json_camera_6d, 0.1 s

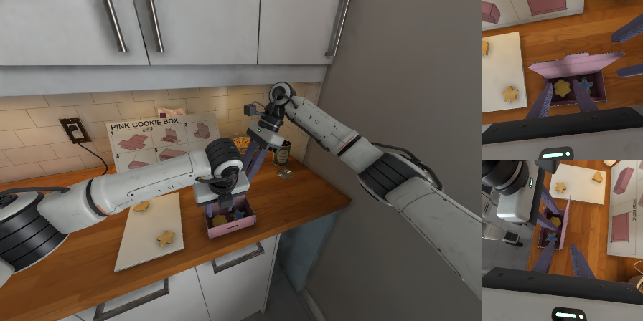R 11 47 522, -39 85 34, -36 -48 80, 40. L -68 154 505, -14 61 78, 93 -19 31, 50. Base. Camera 460, 0 -86 -52
{"right": {"position": [0.011, 0.047, 0.522], "rotation": [-0.846, -0.190, -0.498, -0.361, -0.484, 0.797], "gripper": 0.040}, "left": {"position": [-0.068, 0.154, 0.505], "rotation": [-0.339, -0.768, 0.544, 0.931, -0.188, 0.314], "gripper": 0.050}, "base": [0.000, 0.000, 0.000]}

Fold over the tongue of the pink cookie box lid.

{"right": {"position": [-0.009, 0.053, 0.516], "rotation": [-0.847, -0.192, -0.495, -0.357, -0.485, 0.798], "gripper": 0.040}, "left": {"position": [-0.074, 0.119, 0.482], "rotation": [-0.339, -0.765, 0.547, 0.930, -0.187, 0.315], "gripper": 0.050}, "base": [0.000, 0.000, 0.000]}
